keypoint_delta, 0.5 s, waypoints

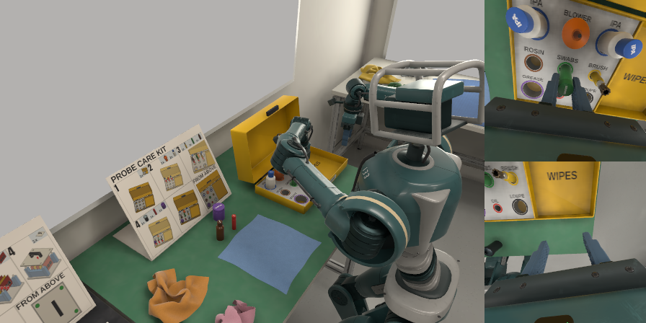R 409 769 1309, -1 100 2, 42 -1 91, 61. L 207 870 1215, 0 100 1, 59 -1 80, 22. Base. Camera 1753, 0 56 83, 100 0 0

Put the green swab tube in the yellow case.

R498499500502501501503500501 L500512501497500494503500502 B499500500
